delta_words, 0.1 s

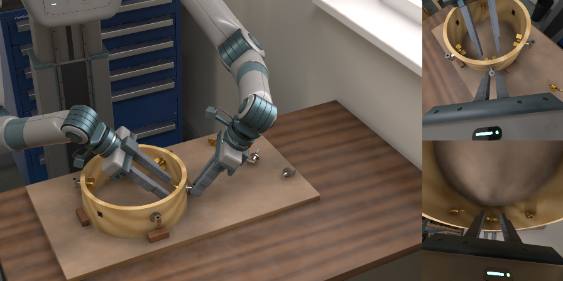R -106 1072 1325, 71 71 3, 6 -10 99, 45. L -25 1074 1321, -52 85 3, 6 0 100, 15. Camera 1152, 0 58 82, 100 -1 0

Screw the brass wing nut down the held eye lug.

R left 4 up 13 near 10 tipnear 4 ccw 1 tipleft 5 L left 4 up 1 tipaway 0 close 15
